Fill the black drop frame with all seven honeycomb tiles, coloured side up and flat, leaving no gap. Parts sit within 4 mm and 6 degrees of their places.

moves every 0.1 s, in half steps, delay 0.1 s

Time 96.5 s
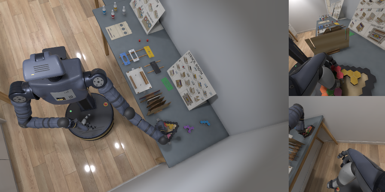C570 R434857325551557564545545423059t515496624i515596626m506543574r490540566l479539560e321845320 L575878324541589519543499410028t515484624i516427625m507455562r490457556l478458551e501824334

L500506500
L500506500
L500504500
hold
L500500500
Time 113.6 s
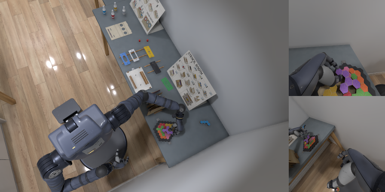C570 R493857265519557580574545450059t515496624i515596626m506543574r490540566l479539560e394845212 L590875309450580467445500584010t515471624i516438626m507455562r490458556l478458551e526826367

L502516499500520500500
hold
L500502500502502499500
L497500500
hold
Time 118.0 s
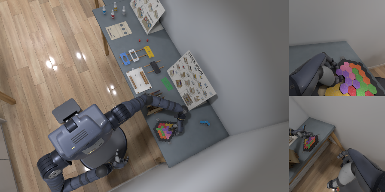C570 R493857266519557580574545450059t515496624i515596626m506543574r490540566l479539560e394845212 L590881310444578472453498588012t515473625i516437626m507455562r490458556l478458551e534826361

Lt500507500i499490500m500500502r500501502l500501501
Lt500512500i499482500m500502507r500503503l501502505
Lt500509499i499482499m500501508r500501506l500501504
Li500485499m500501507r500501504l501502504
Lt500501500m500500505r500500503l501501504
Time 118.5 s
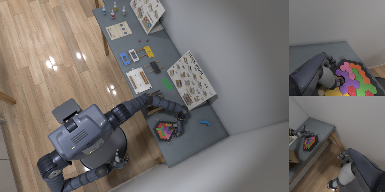C570 R493857266519557580574545450059t515496624i515596626m506543574r490540566l479539560e394845212 L590881310444578472453498588031t515484624i515419625m507456570r490460560l478460555e534826361

Lt500501500i500502500r500500502l501501504
Li500506501m500500502r500500502
L499498498i500506501r500500502
L499496498r500500502l500500501
L500484500500498500500i500502500r500500502
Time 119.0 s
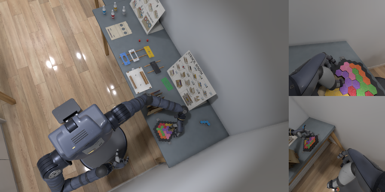C570 R493857265519557580574545450059t515496624i515596626m506543574r490540566l479539560e394845212 L590881310444578472453498588031t515485624i515420625m507457574r490460564l479461559e534826361

L498468501500496500500
L500444503500488500500r500500501
L501422504500476500500
L501406504500466500500
L502400506498462501500
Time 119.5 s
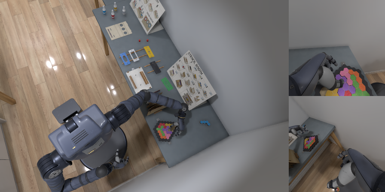C570 R493857265519557580574545450059t515496624i515596626m506543574r490540566l479539560e394845212 L591867310448579466442498582031t515485624i515422625m507457574r490460566l479461560e529824367

L507396505497462500500
L511396506500462500500
L515398508500462500500
L521400509498462501500
L526402512498462501500
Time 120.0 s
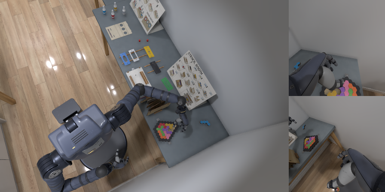C570 R493857265519557580574545450059t515496624i515596626m506543574r490540566l479539560e394845212 L594839311464579450417498556031t515485624i515422625m507457574r490460566l479461560e520819377

L534406515500462500500e507472518
L544412517500462500500e517468514
L555418521500462500500e528468508
L566432525500462500500e534468502
L577448528500462500500e538468499
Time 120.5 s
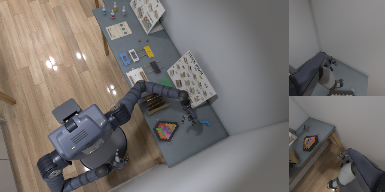C570 R493857265519557580574545450059t515496624i515596626m506543574r490540566l479539560e394845212 L607816316484579440403499524031t515485624i515422625m507457574r490460566l479461560e523812381

L587466530499462498500e539468496
L591484532500460500500
L591504532502460499500
L588522532502460499500
L583542529502462499500
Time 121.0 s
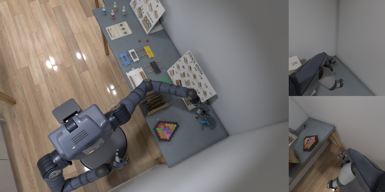C570 R493857265519557580574545450059t515496624i515596626m506543574r490540566l479539560e394846212 L631811324506578438401499488031t515485624i515422625m507457574r490460566l479461560e533804380

L573562527502462499500
L562578523502460499500
L550588518502460499500e511502488
L540594513502460499500
L530600511502460499500
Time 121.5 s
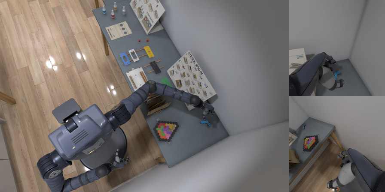C570 R493857266519557580574545450059t515496624i515596626m506543574r490540566l479539560e394845212 L649829331527579445411499454031t515485624i515422625m507457574r490460566l479461560e539802376

L522604507500460500500
L517608504500460500500
L513608502502462499500
L507606499502462499500e504566438
L503602497500460500500e504562431
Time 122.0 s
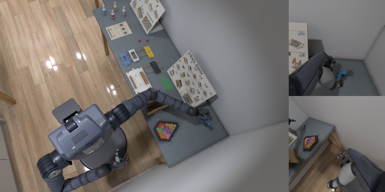C570 R493857266519557580574545450059t515496624i515596626m506543574r490540566l479539560e394845212 L655856333546579458433500426031t515485624i515422625m507457574r490460566l479461560e541813366

L502598496500460500500e504558422
L499584496501466502500
L499566496503474500500
L497540497502484499500
L497518497
